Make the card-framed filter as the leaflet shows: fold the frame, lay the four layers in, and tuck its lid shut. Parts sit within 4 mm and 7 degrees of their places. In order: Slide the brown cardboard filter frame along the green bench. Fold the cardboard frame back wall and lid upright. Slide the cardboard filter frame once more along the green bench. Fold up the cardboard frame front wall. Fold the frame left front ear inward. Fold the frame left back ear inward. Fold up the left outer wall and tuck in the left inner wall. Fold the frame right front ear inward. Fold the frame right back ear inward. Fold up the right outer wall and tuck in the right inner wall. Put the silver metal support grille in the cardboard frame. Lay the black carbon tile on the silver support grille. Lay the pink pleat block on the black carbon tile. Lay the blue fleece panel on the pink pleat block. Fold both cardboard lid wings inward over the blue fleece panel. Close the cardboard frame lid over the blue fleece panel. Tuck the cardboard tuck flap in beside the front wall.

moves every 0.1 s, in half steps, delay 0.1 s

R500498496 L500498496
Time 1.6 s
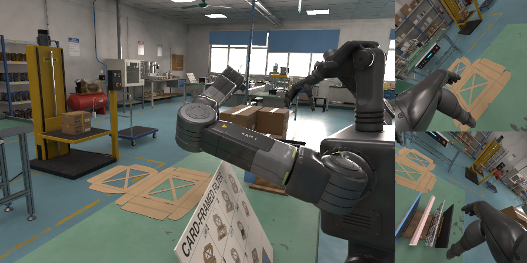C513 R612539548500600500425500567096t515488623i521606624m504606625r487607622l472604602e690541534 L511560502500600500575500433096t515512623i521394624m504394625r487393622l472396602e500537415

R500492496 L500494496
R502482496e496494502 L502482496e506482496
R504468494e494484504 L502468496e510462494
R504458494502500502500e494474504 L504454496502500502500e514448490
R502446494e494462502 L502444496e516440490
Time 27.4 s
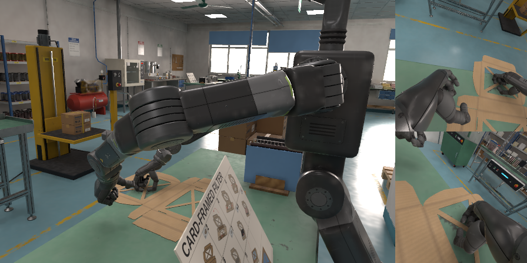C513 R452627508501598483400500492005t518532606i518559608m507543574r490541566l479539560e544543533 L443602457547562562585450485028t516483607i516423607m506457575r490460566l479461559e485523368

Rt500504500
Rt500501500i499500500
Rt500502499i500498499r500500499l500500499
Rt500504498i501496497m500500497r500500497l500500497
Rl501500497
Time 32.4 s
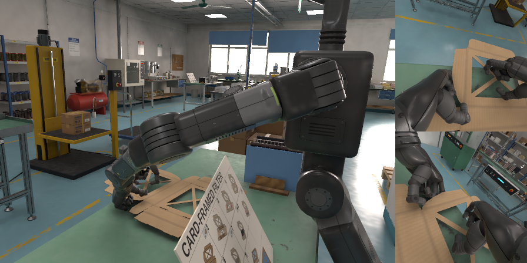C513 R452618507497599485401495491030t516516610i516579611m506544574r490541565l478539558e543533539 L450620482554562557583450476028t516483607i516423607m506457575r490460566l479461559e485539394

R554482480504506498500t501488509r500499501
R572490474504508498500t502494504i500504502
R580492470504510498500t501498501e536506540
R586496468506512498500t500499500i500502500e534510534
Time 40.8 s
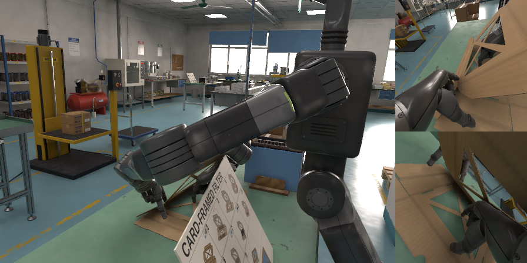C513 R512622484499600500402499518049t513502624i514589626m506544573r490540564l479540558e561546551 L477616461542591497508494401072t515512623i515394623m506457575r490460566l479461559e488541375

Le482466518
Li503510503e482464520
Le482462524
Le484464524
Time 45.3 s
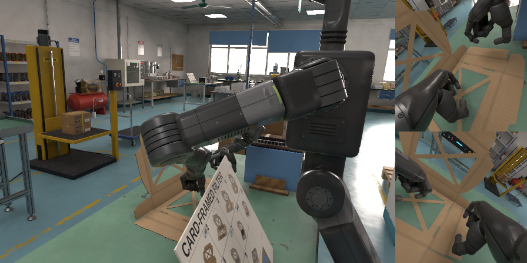C513 R530607518496600493415500552027t516518607i516576607m506544574r490540566l478539560e591532573 L508617486521598505537497407014t517474607i517433607m506457574r490460566l478461560e486540391

L516534522
L508536508
L500534498
R500498498 L500526496
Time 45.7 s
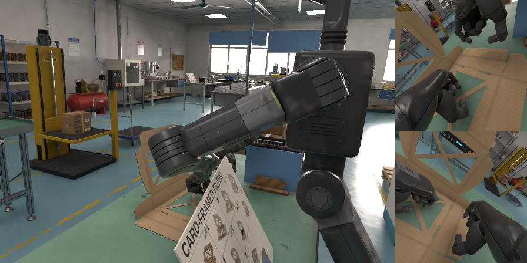C513 R530607518496600493415500552027t516518607i516576607m506544574r490540566l478539560e591532573 L511623492517598507537500407014t517474607i517433607m506457574r490460566l478461560e489547395

hold
L502504498
hold
Lt501500500
hold
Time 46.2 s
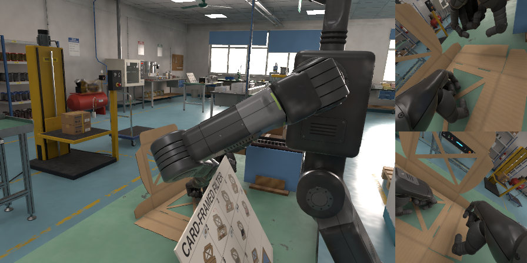C513 R530607518496600493415500552027t516518607i516576607m506544574r490540566l478539560e591532573 L511627492516598507537500407014t517473606i517433607m506457574r490460566l478461560e490549396

hold
L500500498
hold
R500498498 Lt500501500
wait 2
R500498496 L500504498
L502506498500498502500t500498501i500502501
Lt500496501i500504501
Li500505501
Lt500496500i500505500
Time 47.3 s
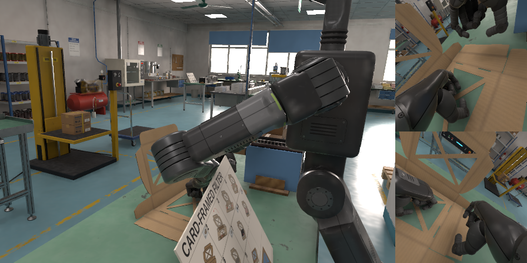C513 R530606518496600493415500552027t516518607i516576607m506544574r490540566l478539560e591532573 L511627492516599507538500407012t517473606i517434608m506457574r490460566l478461560e491550396

Li500505500
Li501505500
L500506496t500498501i500505500
Lt500497501i500504501
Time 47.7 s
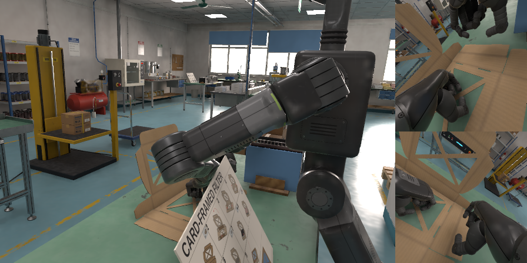C513 R530607518496600493415500552027t516518607i516576607m506544574r490540566l478539560e591532572 L511627492515599507538501407005t517469605i518441607m506457574r490460566l478461560e491550396

Lt500496501i500504501
Lt500496501i500504501
Lt501500500i500501500
Lt501498499i501503498m500500499r500500499l500500498
R498498500 L500506496498500498500t500496498i501504497m500500497r500500497l501500497
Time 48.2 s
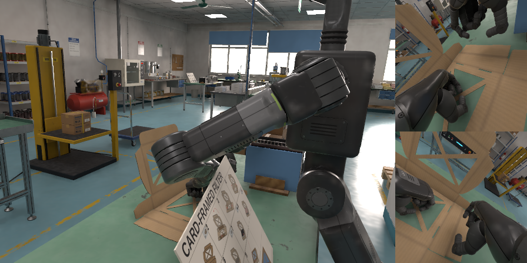C513 R530607518496600493415500552027t516518607i516576607m506544574r490540566l478539560e591532573 L511627492515599507538501407002t518467606i519444608m506457574r490460566l478461560e491550395

R490500496496504502500 L500500496496500494500
R482504494492510502500 L500492498494500490500m500500497r500500497l501499497
R478506492490512504500 L498484500492500488500m500500497r500500497
R478506492492512504500 L494480502492500488500t500498498m500500497l500500498
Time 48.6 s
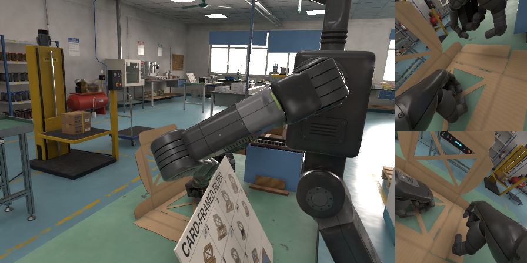C513 R528607517494599490416501554027t516518607i516576607m506544574r490540566l478539560e590533572 L511627491519598505538497408001t518466606i519444608m507457571r490460563l479461557e490548396

R478504492494510504500 L480484508494500490500t500499499i500503499m500500497r500500497l500500498e484462524
R480504490496510502500 L466488514m500500497r500499498e486466526
R478504490496508502500 L452492520498498498500m500499499l500499499e490472528
R478506490498506504500 L448498522e492476528
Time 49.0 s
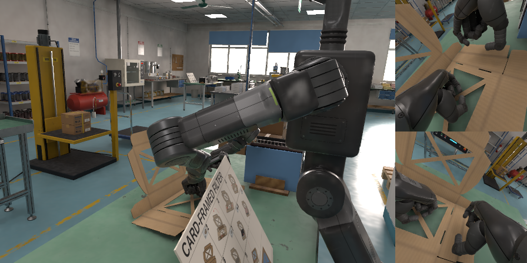C513 R523608516492599486420502560027t516518607i516576607m506544574r490540566l478539560e587535571 L508624493525597501538491408001t518466606i518444608m507457567r490460560l479460554e487542400

R478504490502504504500 L444498524500498500500e494478530
R480506488504504504500 L442498524502498500500e496478530
R478504488508502504500 L442496524502496500500
R478506486510500504500 L442496524
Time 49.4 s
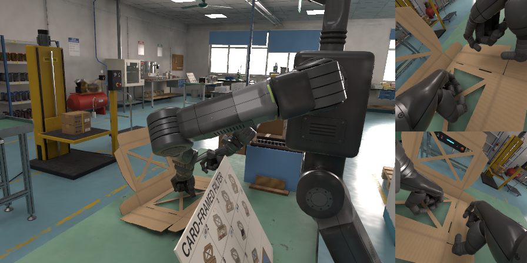C513 R518610514489599487423499563027t516518607i516576607m506544574r490540566l478539560e582538568 L496624498526597501539491408002t518466607i518444608m507456567r490459559l478459554e485536407

R478508482514498506500 L444498524
R480510478518498508500 L442496524500498502500
R480514472522498510500 L444496524500496502500
R478518466526498512500e448536454 L448498522
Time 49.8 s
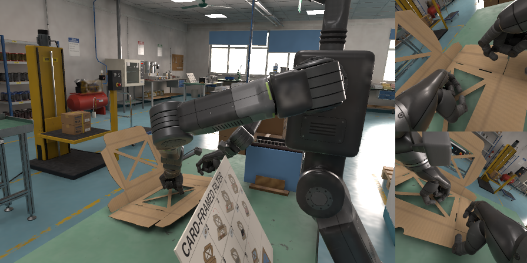C513 R514612511485599497422490562027t516518607i516576607m506544574r490540566l478539560e575543562 L484624503525597501541491409002t518466607i518444608m507456567r490459559l478459554e486535413

R478520460530496516500e442540444 L466498514
R478522454532496518500e444544436
R480524450528500518500e452550428
R480522452522504518500e460546430
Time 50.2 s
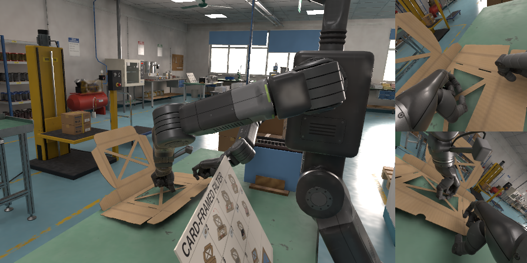C513 R509616504474595515423470556027t516518607i516576607m506544574r490540566l478539560e565552550 L478624506525597502541491409002t518466607i518444608m507456567r490459559l478459554e487537415

R488516468514504512500 L500498498
hold
hold
hold
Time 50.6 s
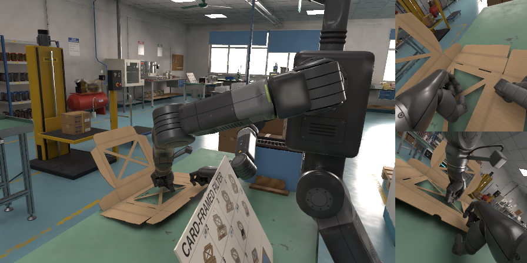C513 R506619499468592524426461555027t516518607i516576607m506544574r490540566l478539560e562556544 L478624506525597502542491409002t518466607i518444608m507456567r490459559l478459554e487537415

hold
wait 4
L502498498
hold
hold
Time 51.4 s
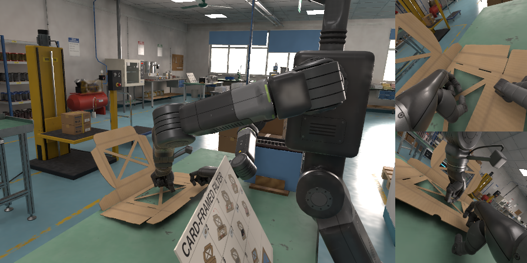C513 R506619499468592523426461555027t516518607i516576607m506544574r490540566l478539560e562556544 L478624506525597502542491410002t518466607i518444608m507456567r490459559l478459554e487537415

R496510500
R492522502500502500500
R482520506
R476508510
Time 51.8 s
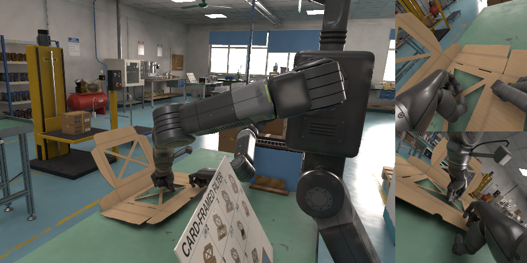C513 R505622500469592524427461556027t516518607i516576607m506544574r490540566l478539560e562556544 L478624506525597502542491410002t518466607i518444608m507456567r490459559l478459554e487537415

R470500516
R470498516
R480498512 L502500498502500502500
L502502498502500504500i501502498m500500501r500500501l500500501e498492504
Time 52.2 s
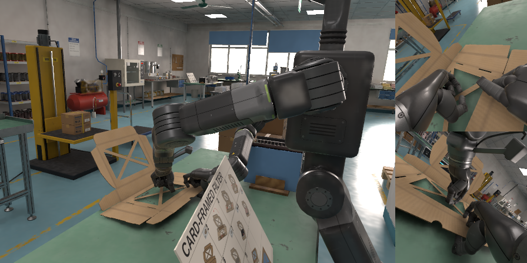C513 R499622503469592524427461556027t516518607i516576607m506544574r490540566l478539560e561556544 L478624506525597502542491409002t518466607i518444608m507456567r490459559l478459554e487537415

L504502498502500504500t500500499i500501500e498492504
Lt500501500i500499500m500500499r500500499l500500499e500496502
Lt500502500m500500499r500500499l500500499
Lt500502500i500497500
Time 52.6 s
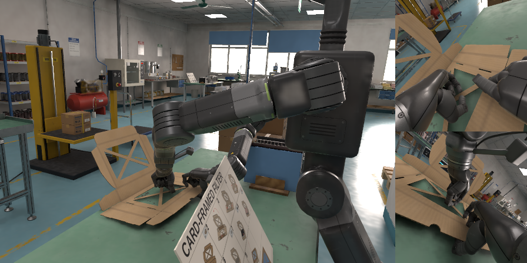C513 R499622503469592524427461556027t516518607i516576607m506544574r490540566l478539560e561556544 L478624506523597503542493409003t518467606i519443608m507456567r490459559l478459553e487536416

L500498498t500503500i499497500
Lt500504500i499493500m500500502r500500502l500500502
Lt500502500m500501505r500501503l501502503
Lm500500505r500502503
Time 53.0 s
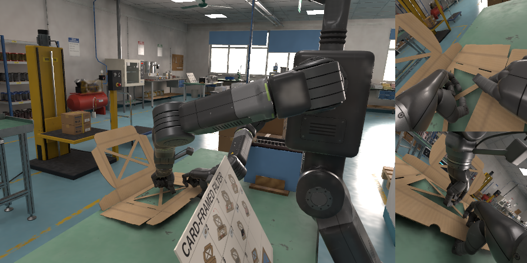C513 R499622503469592524427461556027t516518607i516576607m506544574r490540566l478539560e561556544 L478624506523597503542493409010t518471606i518437608m507456569r490459561l478460555e487536415

Lt500499500m500500504r500501503l501501503
L502496498m500500503
L502482498r500500502l500500502
L500472498500502502500t500497500i501504499r500499503l500500502
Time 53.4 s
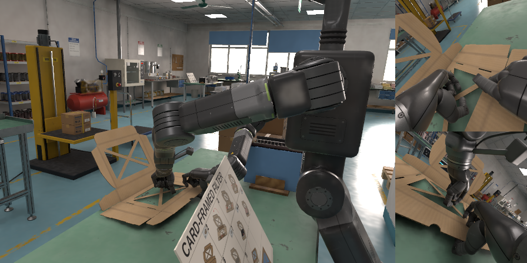C513 R499622503469592524427461556027t516518607i516576607m506544574r490540566l478539560e561556544 L478624506523597503542493409010t518471606i518435608m507457574r490461564l479461558e487535415

L486476492502512506500t500495500i501506499
L474490484502522512500
L464500478502528516500i500505500
L464502476502532518500i500504500
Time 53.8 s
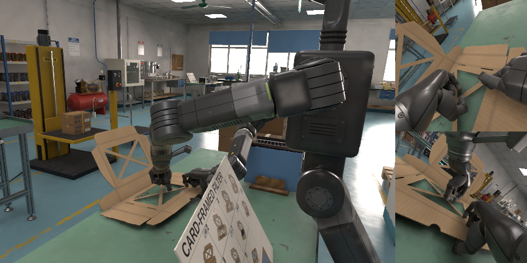C513 R499622503469592524427461556027t516518607i516576607m506544574r490540566l478539560e561556544 L475621504518598502533496406002t518466606i518441607m507457574r490460566l479461560e486534413

L464502476502532518500t500499500i501505500
L462502476502532518500t500498500i501505500
L464502478500530516500t500497500i501505500
L468504480502528516500t500496500i500503500
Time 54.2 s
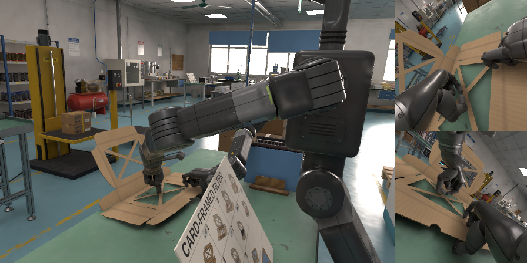C513 R499622503469592524427461556027t516518607i516576607m506544574r490540566l478539560e561556544 L467622499507600500513499401000t518464606i519447608m507457574r490460566l479461560e486538410

L480510486502520512500
L490518492500510506500t500496500
L498520498t500496500
L500522500t500496500
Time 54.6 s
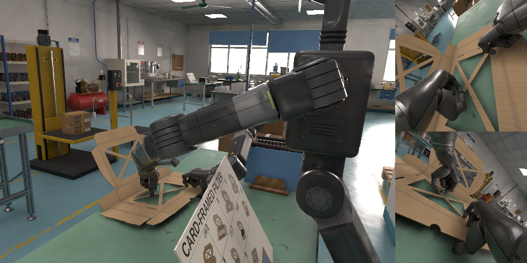C513 R499622503469592524427461556027t516518607i516576607m506544574r490540566l478539560e561556544 L462624497501600500502500400000t518461607i519448608m507457574r490460566l479461560e488542409

L502524498t500498499i500503499r500500499l500500499
R500496498 L502530498t501496497i501505498m500500497r500500497l500500498
L502526496l501500497
Rt499501498 Lm500500497r500500497
